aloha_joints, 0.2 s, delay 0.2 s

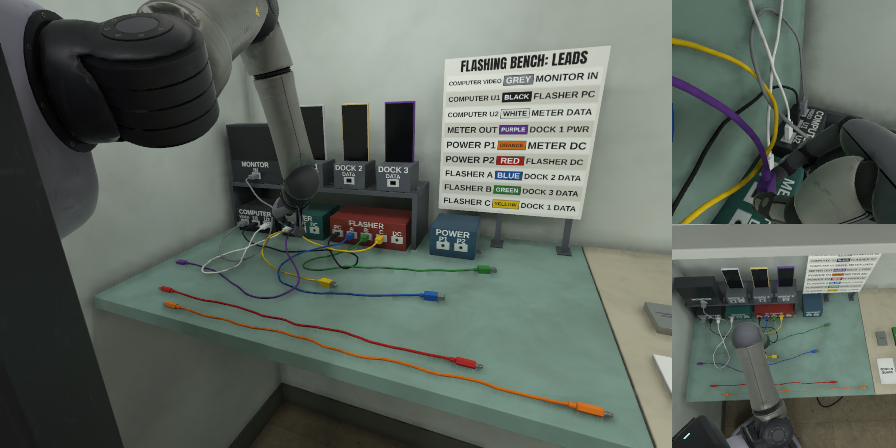R joints 119 15 -17 109 -42 51 -43, 522 -294 72, 56 -41 -73, 58 81 -1, 4, tips 13 29 105, 13 53 105, 6 38 53, -8 36 47. Torso joints 810. Base. Camera -330 -268 362, 94 -13 -33, -16 -99 -5
[2.085, 0.269, -0.301, 1.898, -0.731, 0.893, -0.748, 0.05, 0.013, 0.029, 0.105, 0.013, 0.053, 0.105, 0.006, 0.038, 0.053, -0.008, 0.036, 0.047, 0.810, 0.000, 0.000, 0.000]

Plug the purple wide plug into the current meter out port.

[1.989, 0.239, -0.225, 1.696, -0.742, 0.786, -0.676, 0.00, 0.015, 0.045, 0.098, 0.016, 0.037, 0.099, 0.006, 0.038, 0.053, -0.008, 0.036, 0.047, 0.810, 0.000, 0.000, 0.000]
